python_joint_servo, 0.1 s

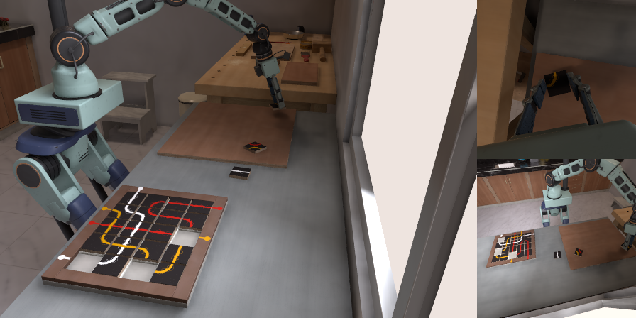R joints -36 60 2 61 -10 40 18, 632 430 70, 31 14 -94, 42 -91 0, 54. Torso joints 356. Base. Camera 761 -1087 573, -17 88 -45, 98 19 2
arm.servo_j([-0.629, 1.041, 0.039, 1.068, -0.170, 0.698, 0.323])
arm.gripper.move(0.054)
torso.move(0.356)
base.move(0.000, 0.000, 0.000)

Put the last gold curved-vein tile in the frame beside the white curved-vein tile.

arm.servo_j([-0.559, 0.916, 0.044, 1.290, -0.162, 0.605, 0.292])
arm.gripper.move(0.047)
